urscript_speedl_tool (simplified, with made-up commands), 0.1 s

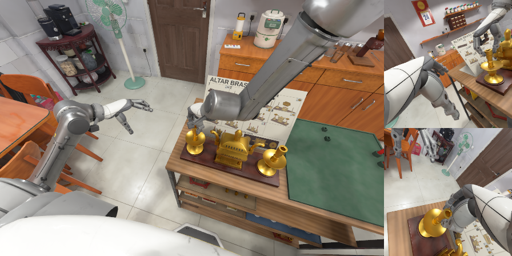R 16 476 390, 0 100 0, -41 0 91, 21, tips 15 31 134, 25 69 135, 6 67 135, -11 47 60. L -218 475 427, 44 89 12, -55 37 -75, 104, tips 9 10 133, 25 -112 135, 6 -113 135, -11 -113 131. Base. Camera 652, 0 78 63, 100 0 0

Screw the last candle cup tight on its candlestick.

right: speedl(in_tool([0.000, 0.000, 0.000, 0.00, 0.00, 0.00]), a=5)
right: rq_move(241)
right: set_thumb([-0.005, -0.034, 0.010])
right: set_index([-0.003, 0.017, 0.007])
right: set_middle([0.000, 0.015, 0.004])
right: set_ring([0.000, 0.000, 0.000])
left: speedl(in_tool([0.000, 0.000, 0.000, 0.00, 0.00, 0.00]), a=5)
left: rq_move(0)
left: set_thumb([0.000, 0.000, 0.000])
left: set_index([0.000, 0.000, 0.000])
left: set_middle([0.000, 0.000, 0.000])
left: set_ring([0.000, 0.000, 0.000])
set_base([0.000, 0.000, 0.00])
